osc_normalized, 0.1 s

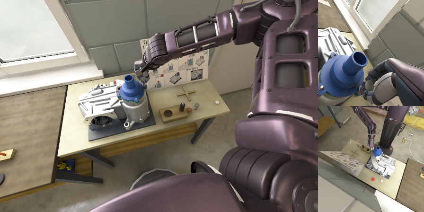R 507 -97 962, 0 0 -100, 94 34 0, 17, tips 10 24 104, 20 53 105, 5 54 105, -8 34 54, -18 33 48. Base. Head -20 57. Camera 117 -26 1347, 52 -19 -83, -34 -94 0

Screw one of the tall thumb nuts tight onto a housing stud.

[-0.003, 0.002, -0.001, 0.005, -0.002, -0.298, 0.99, 0.001, 0.011, -0.004, 0.000, -0.008, -0.002, 0.002, -0.016, -0.010, 0.000, 0.000, 0.000, 0.000, 0.006, -0.009, 0.000, 0.000, 0.000, 0.000, 0.000]
